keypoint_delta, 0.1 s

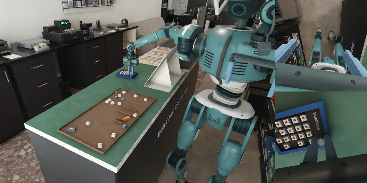R -41 547 1311, 0 100 1, 92 0 -40, 17. L 342 239 493, 0 100 0, -72 0 70, 110. Base. Camera 1440, 1 48 88, 100 -2 0

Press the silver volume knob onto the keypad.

R499503500510500497494500504 L497499502502501500502500500 B500500500
